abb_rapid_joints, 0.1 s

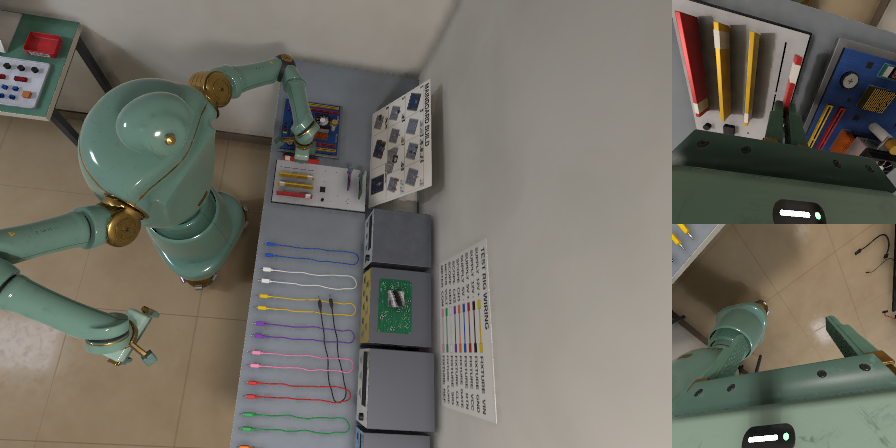R joints 38 143 -29 124 158 -84 25, 300 -458 276, 0 0 -100, 0 -100 0, 110. L joints 48 63 -39 130 120 -129 -58, 397 294 65, 0 -2 -100, -35 94 -2, 5. Torso joints 232. Base. Camera 630 -348 1371, -1 34 -94, 90 41 14
T_ROB_R: MoveAbsJ [37.7,143.1,-29.4,124.2,158.3,-84.4,25.2], vmax, fine, tool0;
T_ROB_R: g_MoveTo 110.0;
T_ROB_L: MoveAbsJ [48.0,62.9,-38.6,130.1,119.6,-129.0,-58.4], vmax, fine, tool0;
T_ROB_L: g_MoveTo 4.9;
Set_torso [232.1];
Set_base [0.0,0.0,0.0];

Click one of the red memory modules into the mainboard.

T_ROB_L: MoveAbsJ [45.0,69.1,-32.6,125.8,121.1,-126.0,-69.7], vmax, fine, tool0;
T_ROB_L: g_MoveTo 0.2;
Set_base [0.0,0.1,0.0];
